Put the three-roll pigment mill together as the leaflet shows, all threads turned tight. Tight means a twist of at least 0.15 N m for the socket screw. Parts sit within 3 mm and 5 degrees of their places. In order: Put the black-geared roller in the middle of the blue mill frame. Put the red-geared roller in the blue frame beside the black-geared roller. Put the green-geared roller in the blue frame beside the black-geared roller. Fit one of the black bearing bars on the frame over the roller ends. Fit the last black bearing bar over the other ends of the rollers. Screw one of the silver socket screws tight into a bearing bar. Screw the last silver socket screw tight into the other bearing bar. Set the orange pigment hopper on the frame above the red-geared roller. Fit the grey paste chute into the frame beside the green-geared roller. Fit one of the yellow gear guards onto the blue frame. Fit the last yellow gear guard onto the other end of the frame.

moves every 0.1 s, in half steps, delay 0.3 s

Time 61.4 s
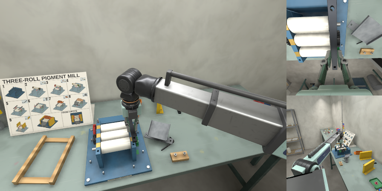C536 R488622360500600500597500522018e510567349

R496502499
R494506498
R496508499
R497512500
R500512500
R500514500
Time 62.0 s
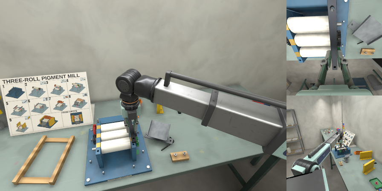C536 R487624359500600500597500522018e509568348

R500512500
R500512500
R500512500
R500514500
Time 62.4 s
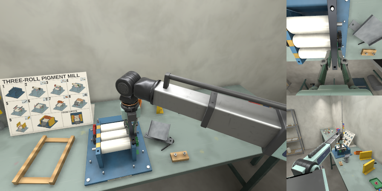C536 R487626359500600500597500522018e509570348

R500514500
R500514500
R500512500
R500510500
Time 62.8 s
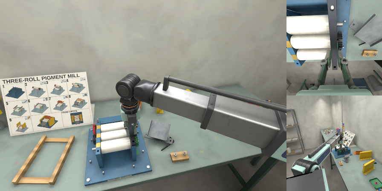C536 R487628359500600500597500522018e509572348

hold
hold
hold
R500502500500500500510
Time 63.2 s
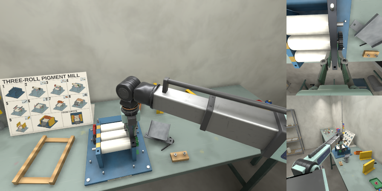C536 R487630360500600500597500522018e509574348

R500502500500500500508
hold
R500500500
hold
hold
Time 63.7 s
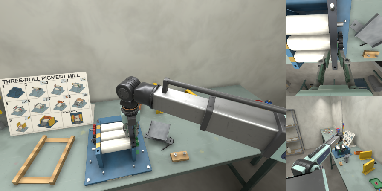C536 R487631360500600500597500522027e509574348

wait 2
R501482501
R504462504
R517452517
R530452535500502500500
R550464561500504500500
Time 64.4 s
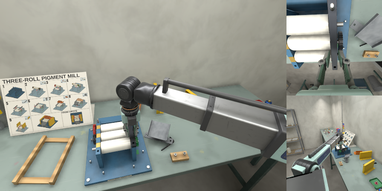C536 R487629360500600500597500522026e510572348

R570474584500506500500
R586486598
R593496607501506499500
R594504608501506499500
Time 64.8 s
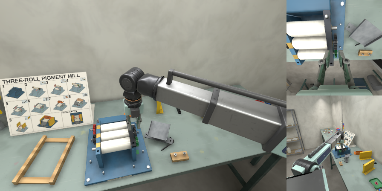C536 R493622366500600500598500521026e516566356

R593508609501506499514
R593512609500506500500
R593514609500506500500
R594518608500506500500
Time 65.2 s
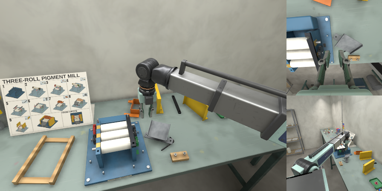C536 R508621383500600500598500518026e529566370

R594520608501506499500
R594522608501506499500
R593522609
R593526609500506500500
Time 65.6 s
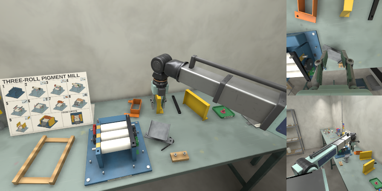C536 R523624401500600499599500514040e543568386

R593530607
R591536605500506500500
R590540604501506499500
R582548594
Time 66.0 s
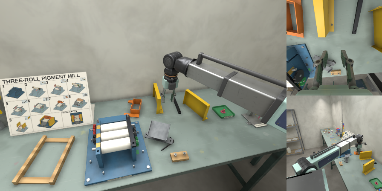C536 R539627420500600499599500511040e555572402

R571560582503504500500
R550570558
R530576535
R514572515500502500500
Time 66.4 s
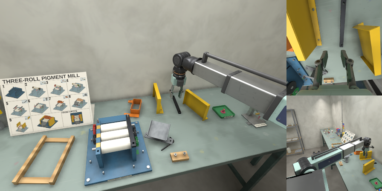C536 R553635436500600499600500508040e567578417

R506560505
R501538501
hold
hold
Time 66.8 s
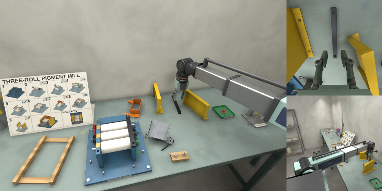C536 R558647442500600500600500507040e570589421

hold
hold
R500520500
R500540500
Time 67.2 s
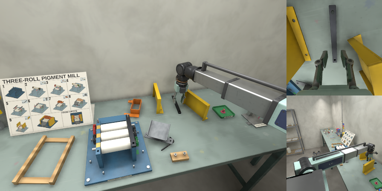C536 R558650442500600500600500507040e570591421

R501552501
R501546501
R501532501
R500516500
hold
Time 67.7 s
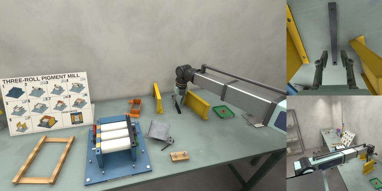C536 R558656442500600500600500507040e570597421

hold
R500500500500500500460
hold
hold
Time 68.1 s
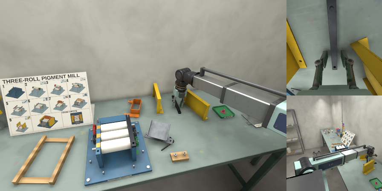C536 R558659443500600500600500507040e570598421

hold
hold
hold
hold
hold
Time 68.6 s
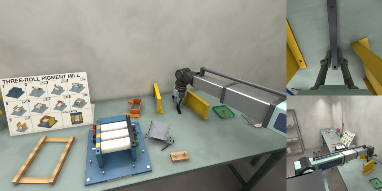C536 R558659443500600500600500507018e570599421

R500478500
R499454499
R493418493
R484394485
R464384471501498499500
R445386454
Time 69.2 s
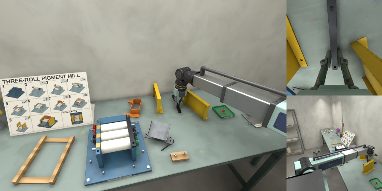C536 R558655443500600500600500507018e570593421

R424402435500496500500
R411416423500496500500
R402432415
R397442411500496500500
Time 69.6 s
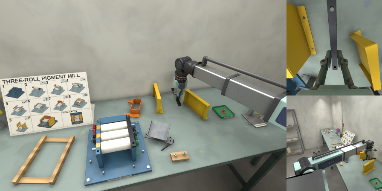C536 R552636437500600500600500508018e563577415

R394452408500496500500
R394458408500494500500
R393462407
R391464406500496503500
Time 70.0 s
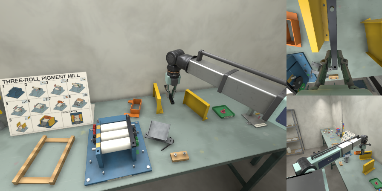C536 R536625423501600500600499510018e549568402

R391468406500496503500
R391472406
R388474406500496500500
R388476406500494500500
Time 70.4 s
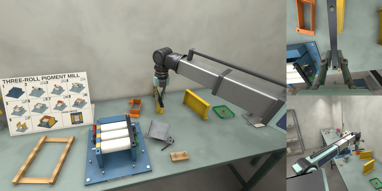C536 R518619408501600500599499512018e533563389

R388478406
R390482404500494500500
R390484404
R388488403500496500500
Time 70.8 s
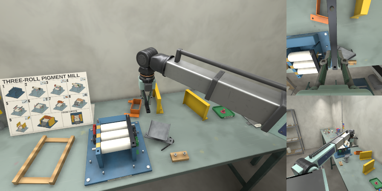C536 R499615392500600500599499515018e517560375

R388490403500496503500
R388496403500496503500
R390504404500496503500
R391512406500496500500
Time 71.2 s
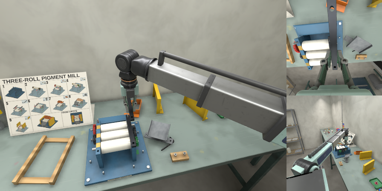C536 R481613377501600500598499517018e500558362

R402526415500496500500
R416538428500496500500
R442544451
R464542471
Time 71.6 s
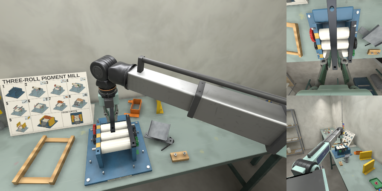C536 R463614361500600500598500520018e483560349

R484530485
hold
hold
hold
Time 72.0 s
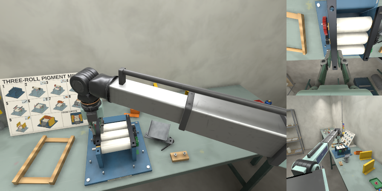C536 R453621353500600500598500521018e476566343

hold
R499502499
R497506497
R497510497
R499512499
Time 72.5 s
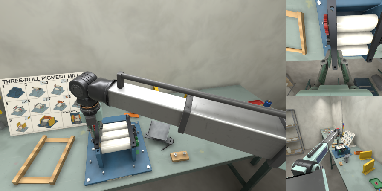C536 R453622352500600500598500521018e476567343

R500512500
R500512500
R500512500
R500514500
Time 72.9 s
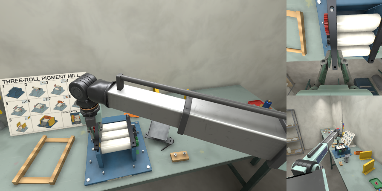C536 R452624352500600500598500521018e475568343

R500514500
R500514500
R501512499
R501512499
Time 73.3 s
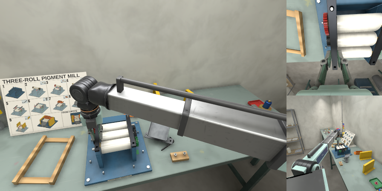C536 R452627352500600500598500521018e475571343

R500512500
R500512500
hold
hold
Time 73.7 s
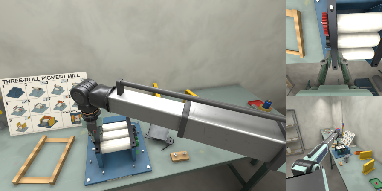C536 R452629352500600500598500521018e475573343

hold
R500502500500500500510
R500502500500500500508
hold
hold
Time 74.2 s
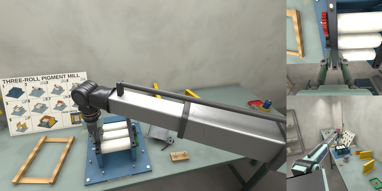C536 R452630352500600500598500521018e475574343

hold
hold
hold
hold
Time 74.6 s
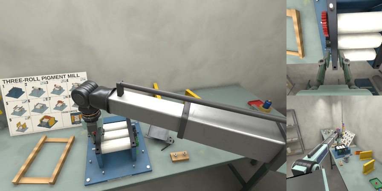C536 R452630352500600500598500521026e475574343

R500482500
R503462500500498500500
R514444499500492500500
R528438498500484500500
R555444498500472500500
R581452497500458500500
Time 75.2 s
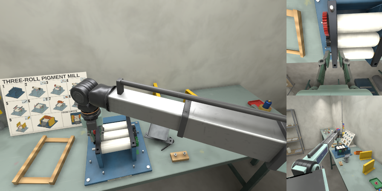C536 R453626352500600500597500522026e476569343

R607468497500444500500
R626484497500434500500
R634502496500430500500
R636514495500428500503
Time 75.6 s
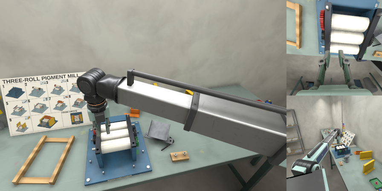C536 R464617351500600500591500542026e487562342

R636526495501428499500
R633534495501428499500
R632542497501430499500
R629548497500430500500
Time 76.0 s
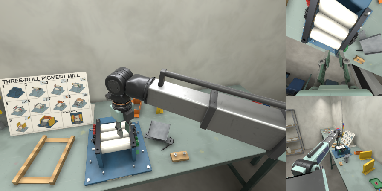C536 R486619351499600500567500575028e509564340

R627554495499432499500
R624558496500434500500
R622566496501436499500
R616572496501438499500
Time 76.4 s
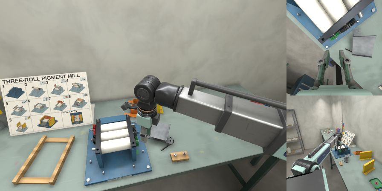C536 R508626350499600500532500595029e530570338

R605576497501444499500
R592574496500450500500
R572562497500462500500
R551546497500472500500
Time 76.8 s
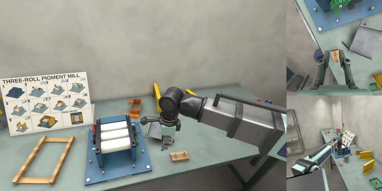C536 R527638349500600500497500600029e549580336

R528526498
R514512499
hold
hold
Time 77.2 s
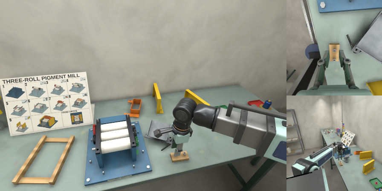C536 R537647349499600500478500598029e559587335

hold
R499516501
R497530503
R497540503
R499540501
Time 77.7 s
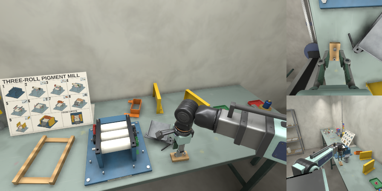C536 R538647349499600500478500598029e559588335

R500526500
R500514500
hold
hold
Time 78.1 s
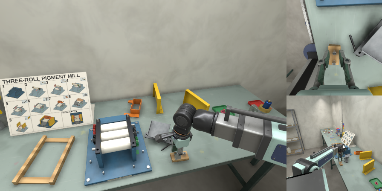C536 R538654349499600500478500598029e559593336

R500500500500500500471
hold
hold
hold
hold
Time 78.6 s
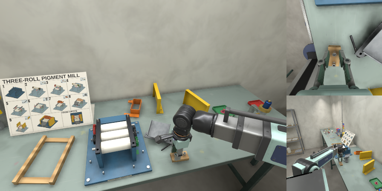C536 R538654349499600500478500598027e559593336

hold
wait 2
R500480500
R497462500500498500500
R486444498500488500500
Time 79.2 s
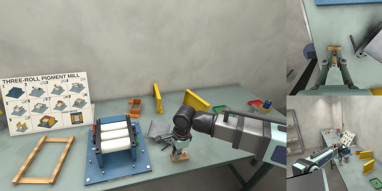C536 R538654349499600500478500598012e559593336

R469438496500476500500
R439432494500456500500
R413426489500438500500
R393422488500424500500
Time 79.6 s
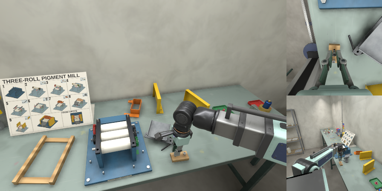C536 R536647349499600500473500596012e557587336

R384420485500418500500
R383420487500416500500
R383420484500416500500
R383422484500414500500
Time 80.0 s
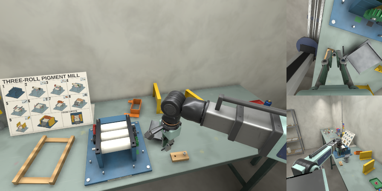C536 R520634347500600500438500579012e542577335

R383424484500414500500
R382430486500414500500
R382438486500416500500
R382452486500416500500
